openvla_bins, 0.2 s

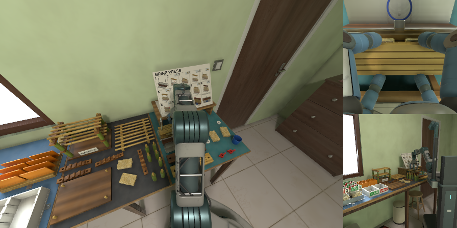R 44 70 754, 0 71 70, -91 -29 30, 81, tips 0 -50 157, 50 0 157, 0 50 157, -50 0 157. Base. Head 25 45. Camera 707, 0 -71 -71

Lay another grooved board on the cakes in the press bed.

128 134 134 128 128 128 94 128 128 128 128 128 128 128 128 128 128 128 128 128 128 128 128 128
